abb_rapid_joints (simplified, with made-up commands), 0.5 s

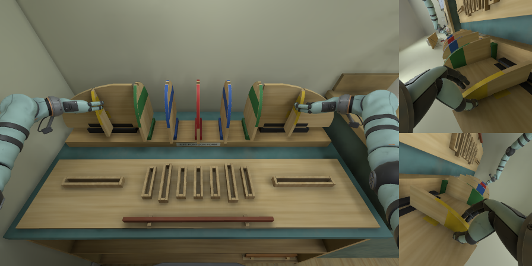R joints 54 40 12 34 115 -95 -126, 669 -399 220, 86 18 -48, -22 97 -3, 35, tips 12 16 104, 17 64 105, 4 63 105. L joints 45 49 -8 50 128 -72 -115, 663 406 221, 84 -6 -54, 1 100 -9, 36, tips 13 -15 104, 19 -64 105, 4 -64 105. Torso joints 282. Base. Head 0 42. Camera 124 0 650, 68 0 -73, 0 -100 0
T_ROB_R: MoveAbsJ [53.9,40.3,11.8,33.9,115.1,-95.0,-126.2], v10, fine, tool0;
T_ROB_R: g_MoveTo 35.3;
T_ROB_R: Set_thumb [12.5,15.6,104.3];
T_ROB_R: Set_index [17.2,63.5,105.3];
T_ROB_R: Set_middle [3.5,63.5,105.1];
T_ROB_L: MoveAbsJ [44.8,48.9,-8.2,49.8,127.6,-72.0,-115.4], v10, fine, tool0;
T_ROB_L: g_MoveTo 36.1;
T_ROB_L: Set_thumb [12.8,-15.0,104.1];
T_ROB_L: Set_index [18.8,-63.7,105.4];
T_ROB_L: Set_middle [3.6,-63.9,105.3];
Set_torso [282.0];
Set_base [0.0,0.0,0.0];
Set_head [0.1,42.1];

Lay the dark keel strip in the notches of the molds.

T_ROB_R: MoveAbsJ [29.5,40.6,13.7,75.3,115.3,-87.5,-91.4], v400, fine, tool0;
T_ROB_R: g_MoveTo 36.0;
T_ROB_R: Set_thumb [13.0,15.1,104.2];
T_ROB_R: Set_index [17.2,63.4,105.3];
T_ROB_R: Set_middle [3.6,63.6,105.0];
T_ROB_L: MoveAbsJ [25.1,60.3,-9.9,82.3,125.0,-54.4,-88.4], v300, fine, tool0;
T_ROB_L: g_MoveTo 36.7;
T_ROB_L: Set_thumb [13.0,-14.8,104.1];
T_ROB_L: Set_index [18.2,-63.6,105.6];
T_ROB_L: Set_middle [3.7,-64.1,104.7];
Set_base [-0.1,-0.1,0.0];
